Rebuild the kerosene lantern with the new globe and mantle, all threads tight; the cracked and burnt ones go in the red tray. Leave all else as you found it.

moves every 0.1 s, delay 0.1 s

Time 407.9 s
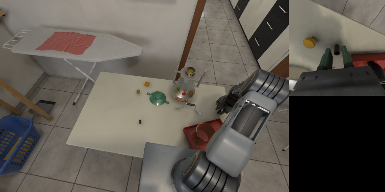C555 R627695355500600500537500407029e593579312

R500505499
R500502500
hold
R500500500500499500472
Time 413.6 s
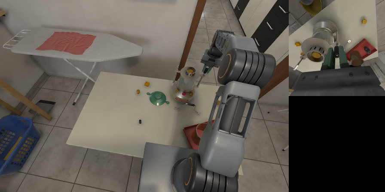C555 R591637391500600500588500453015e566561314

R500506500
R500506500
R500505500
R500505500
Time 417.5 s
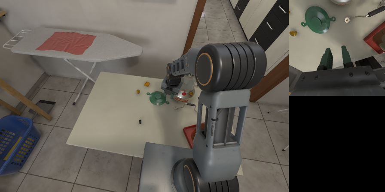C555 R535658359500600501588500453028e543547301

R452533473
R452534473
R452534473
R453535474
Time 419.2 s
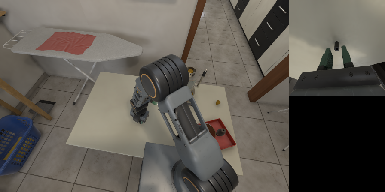C555 R495690338499600501588501453028e514562309

R501516500
R500513500
R500509500
R500505500
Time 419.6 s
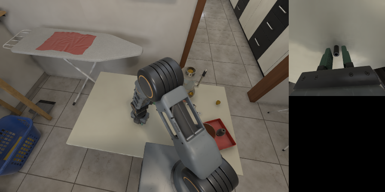C555 R495696337499600500588501453028e513567311

R500502500
hold
R500500500500500500472
hold
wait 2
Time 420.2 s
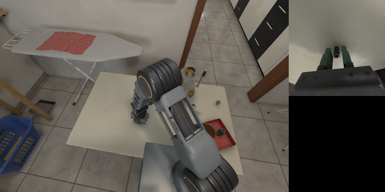C555 R495697338499600501588501453027e512568312

hold
hold
hold
hold
R500493500
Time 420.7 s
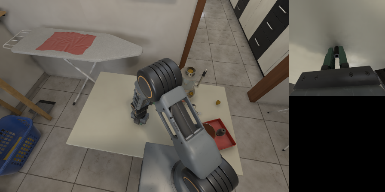C555 R495697337499600501588501453014e512568312

R501486501
R505476506
R511468513
R520460523
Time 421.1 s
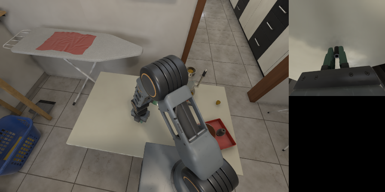C555 R497689339499600501588501453014e514564310

R528456530
R533454536
R534455538
R534457538
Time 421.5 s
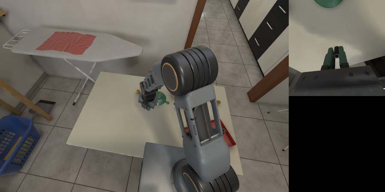C555 R509671352499600501588501453014e526553306

R535457539
R536458540
R536459540
R537460541
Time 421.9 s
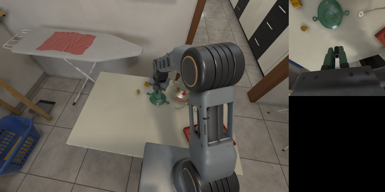C555 R524652368499600501588501453014e537549304

R537461541
R537463541
R537464541
R535468538
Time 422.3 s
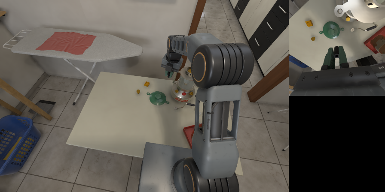C555 R540636385499600500588501453014e544551307

R530474534
R522484525
R515492517
R508499509
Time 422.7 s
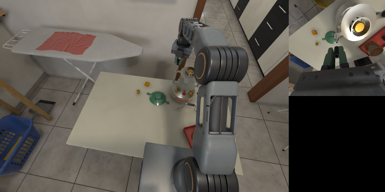C555 R551626398500600500588500453014e549558314

R503502504
hold
hold
hold
hold
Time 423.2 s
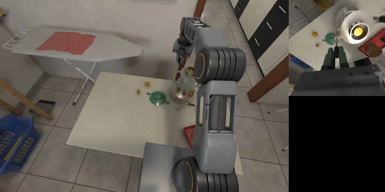C555 R553627400500600501588500453014e550560316

hold
R500501500
R500502500
R499504500
R499505500
R500506500
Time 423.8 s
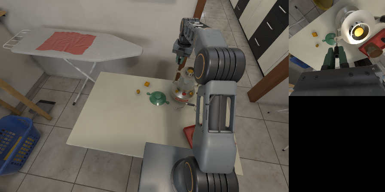C555 R552628400500600501588501453014e550560317

R500506500
R500505500
R500505500
R500506500
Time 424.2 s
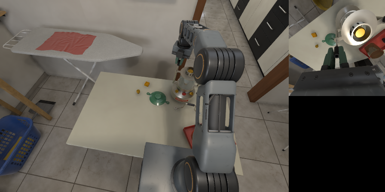C555 R552630400500600501588500453014e550561317

R500506500
R500505500
R500505500
R501506500
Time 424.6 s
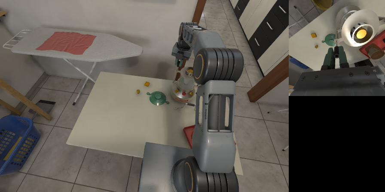C555 R552632400500600501588500453014e550561317

R500506500
R500505500
R500505500
R500506500
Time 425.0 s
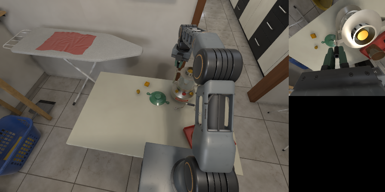C555 R553635400500600501588500453014e550562318

R500506500
R500505500
R500505500
R500505500
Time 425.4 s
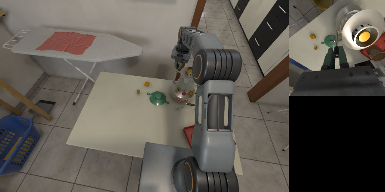C555 R553637400500600501588500453014e550563319

R500506500
R500506500
R500506500
R500505500
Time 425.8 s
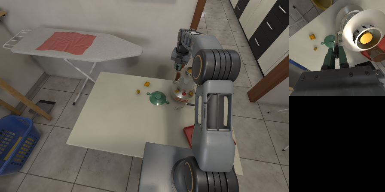C555 R552640400500600501588500453014e550563319

R500505499
R500505499
R500506500
R500506500
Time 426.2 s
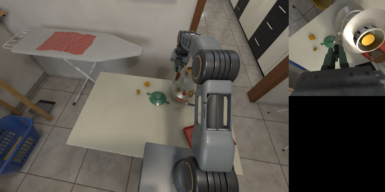C555 R552642400500600501588500453014e550564319

R500505500
R500500500
hold
hold
